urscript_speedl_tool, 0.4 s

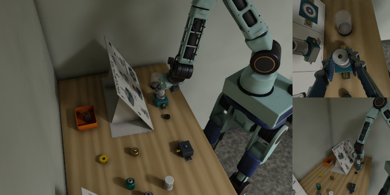R 80 908 987, -23 83 51, 91 0 41, 32. Camera 1001, 0 70 71, 100 -1 0

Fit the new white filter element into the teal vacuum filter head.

speedl(in_tool([-0.019, 0.002, 0.028, 0.00, 0.00, 0.00]), a=5)
rq_move(255)
